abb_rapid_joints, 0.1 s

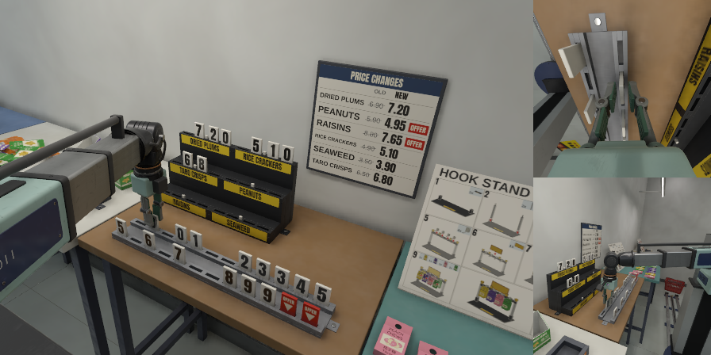R joints 66 84 118 118 0 -84 -65, 336 -630 55, 0 0 -100, -1 -100 0, 20. Torso joints 689. Base. Camera -296 -53 612, 41 -78 -46, -87 -49 5
MoveAbsJ [65.6,83.7,118.3,117.7,0.1,-83.7,-65.2], vmax, fine, tool0;
g_MoveTo 20.0;
Set_torso [688.7];
Set_base [0.0,0.0,0.0];

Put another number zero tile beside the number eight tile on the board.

g_MoveTo 0.0;
Set_base [-0.1,0.0,0.0];
